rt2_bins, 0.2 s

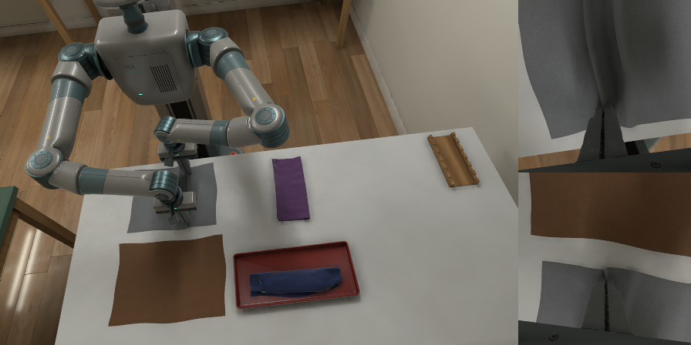R 587 70 874, 0 0 -100, -1 -100 0, 2. L 384 72 874, 0 0 -100, -1 -100 0, 2. Base. Camera 1058 342 1934, -51 0 -86, 10 99 -6

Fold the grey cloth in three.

0 128 126 138 128 128 128 255 129 126 139 128 128 128 255 128 128 128
